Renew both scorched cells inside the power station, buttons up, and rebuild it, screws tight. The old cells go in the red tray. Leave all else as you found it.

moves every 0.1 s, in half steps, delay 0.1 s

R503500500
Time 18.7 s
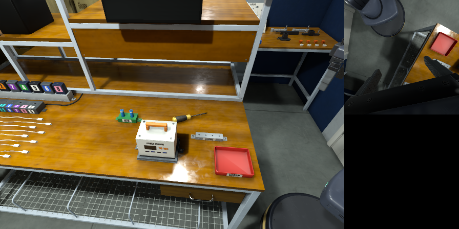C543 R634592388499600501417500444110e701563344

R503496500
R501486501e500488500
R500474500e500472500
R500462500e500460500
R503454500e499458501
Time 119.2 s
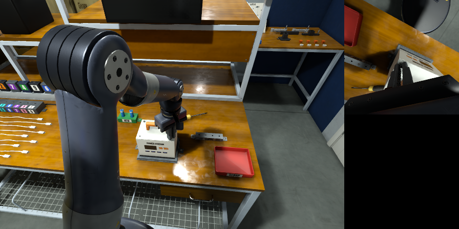C543 R498642374499600501426500433008e473531312

R501500499501378501500
R501500499501380501500
R501498499500378500500
R501494499500388500500
R501494499500428500500
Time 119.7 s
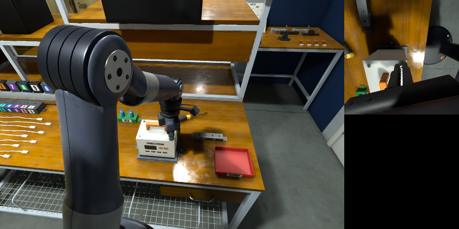C543 R498642373499600499538499408008e472531312

hold
hold
R499500499
R499498499
R501486501
R507474504
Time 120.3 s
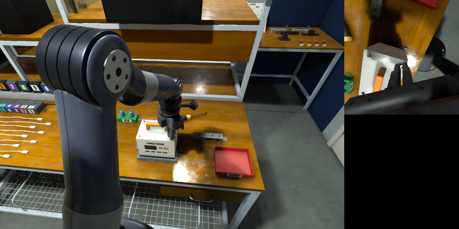C543 R498641373500600499547499412008e472531312

R520466516500506500500
R535470530500516500500
R553492546500528500500
R566518558500538500500
R568542559500542500500
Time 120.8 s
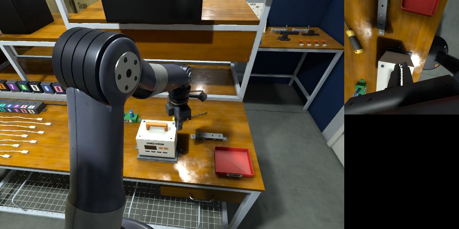C543 R509637383499600499529499404008e478535318

R565558557500544500500
R562568554501544499500
R559570551501540499500
R554574547501532499500
R548574542501520499500
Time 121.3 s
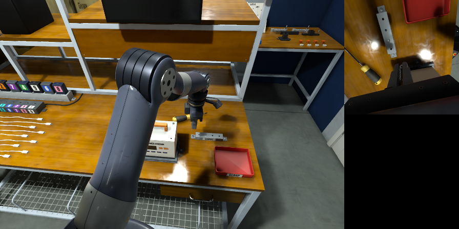C543 R524653397498600499495499400008e488548332

R532562527501510499500
R518548513
R506524505
hold
R499498499
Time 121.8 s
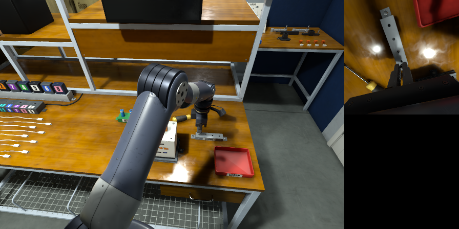C543 R530666402499600500488499401008e495561341

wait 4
R498496496
hold
hold
hold
R501512499
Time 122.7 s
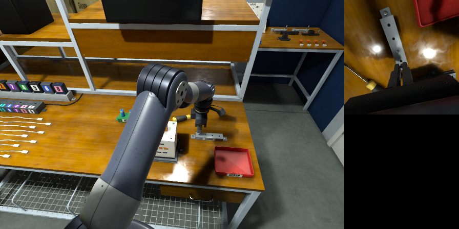C543 R530666402499600500488500401008e495561341

R501522499
R501522499
R500514497
R500512497
R500510497
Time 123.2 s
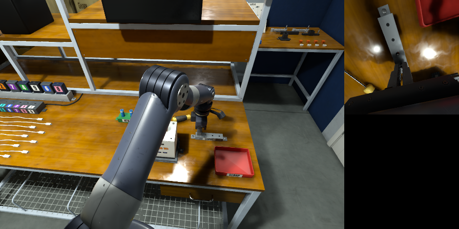C543 R530670402499600500488499401008e496563342

R499506499
R499502499
hold
hold
R500500497500500500510
R500500497500500500508
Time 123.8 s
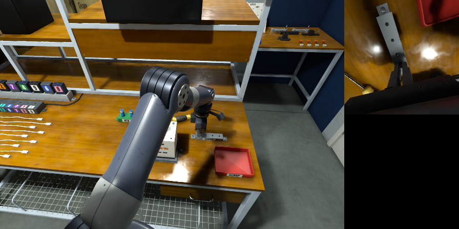C543 R530672402499600500488500401010e496564343

hold
hold
R499490499500508500500
R499476499500524500500
R497466500500552500500
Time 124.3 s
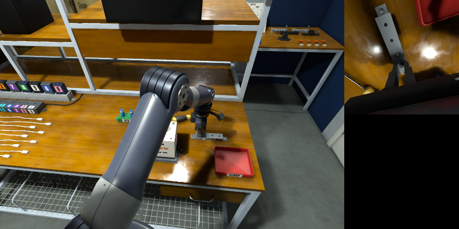C543 R530670402499600500480499402016e496563342

R494460497500584500500
R488460495501604499500
R484460494499610499500
R480462492499612499500
R477464492500612500500
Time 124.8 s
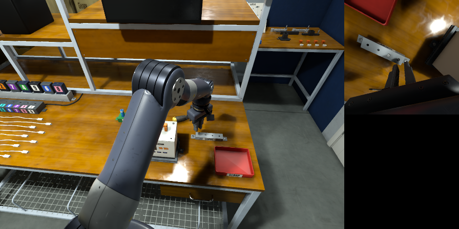C543 R527660401500600500410500457016e492556338

R476466491500612500500
R476466491500612500500
R476466491499614499500
R477464492499614499500
R477466492500612500500
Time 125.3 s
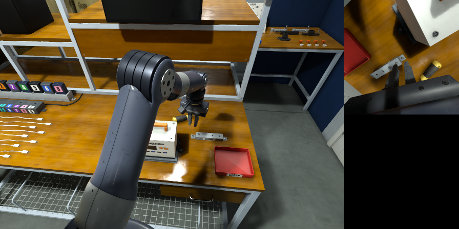C543 R521652400501600501413500549016e488550335

R476466491500612500500
R477466490500614500500
R476466491500614500500
R473466491500614500500
R471470490499612499500
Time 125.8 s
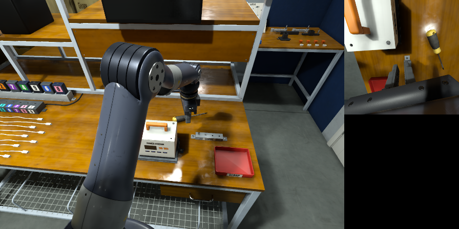C543 R514642398501600500509500600016e482543329

R470472489499614499500
R470476489500610500500
R465480487500612500500
R463484487499614499500
R464492489499610499500
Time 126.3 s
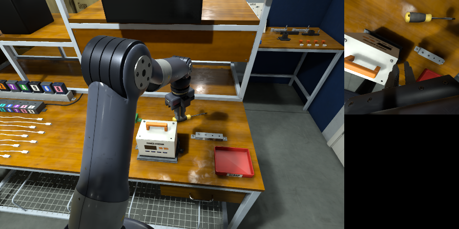C543 R505636395501600499591500541016e477539325

R468504490501600499500
R480508492501574499500
R488506495500538500500
hold
hold
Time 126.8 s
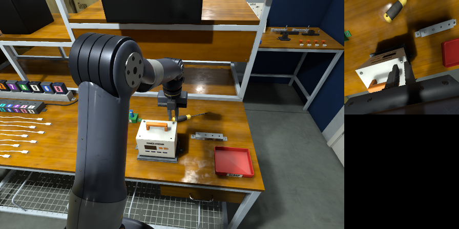C543 R500637394500600499599500488016e475538324

R501498499500500500500
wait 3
R500518497
R500534497
R500532497
R501520499
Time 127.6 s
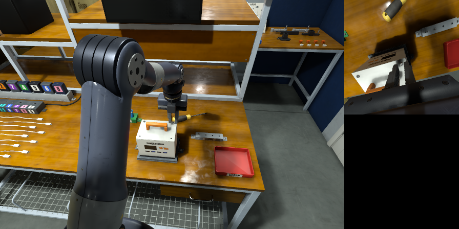C543 R500642394500600499599500488016e475539325

R500510497
hold
hold
R500500497500500500485
hold
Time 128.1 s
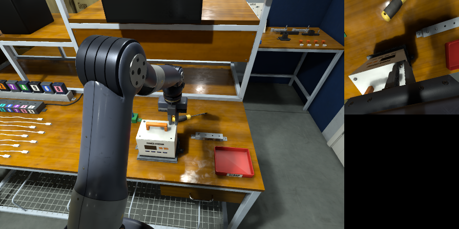C543 R500644394500600499599500488011e475539326

hold
hold
R500500500500474500500
R500498500500426500500
R501498499499390501500
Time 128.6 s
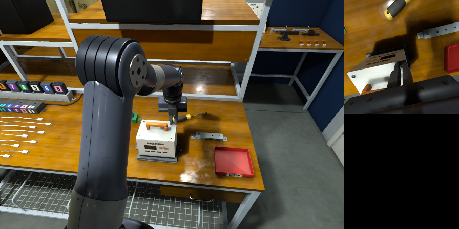C543 R500644394501600499599499513008e475539327

R500498497500382503500
R500498497501382501500
R500498497501382501500
R499498499500378500500
R499498499500382500500
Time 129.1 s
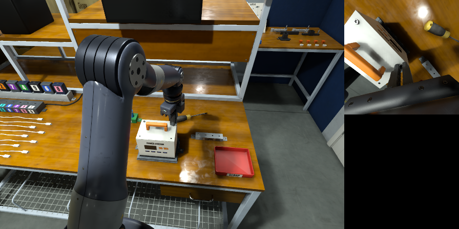C543 R500643394501600500531499595008e475539326

R499498499499382501500
R500498497500380503500
R500498497500380503500
R500498497501380501500
R499498499500380500500
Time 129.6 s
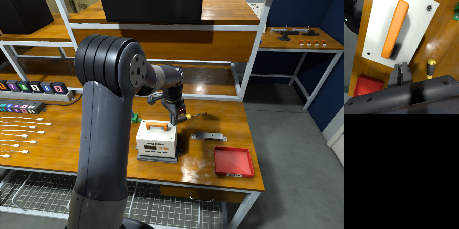C543 R500643394500600501428499570008e475539326

R499498499500380500500
R499498499500380500500
R500498497500382503500
R500498497500382503500
R500498497500378500500
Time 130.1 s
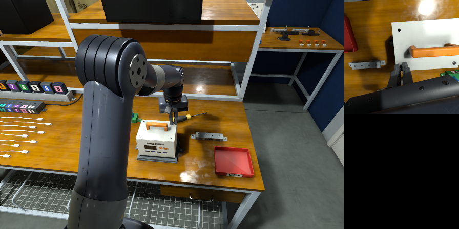C543 R500643394499600501406499466008e476539326

R500498497500380500500
R500498497500382500500
R500496497501380501500
R500496497501382501500
R500496497501378501500
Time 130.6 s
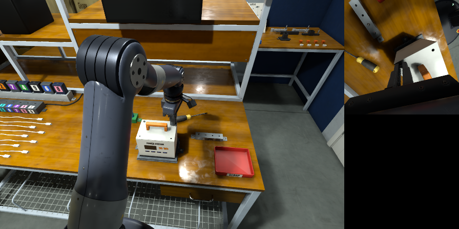C543 R500643394499600500489500401008e476539326

R500496497500380500500
R501496499500380500500
R501496499501380501500
R501496499501408501500
R500496500500456500500
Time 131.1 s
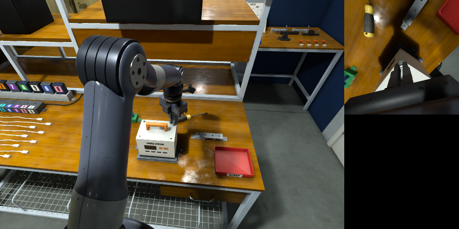C543 R500643393500600499581500441008e476539326

R500496500500488500500
hold
hold
R500496497500550500510
R500496497501600499507
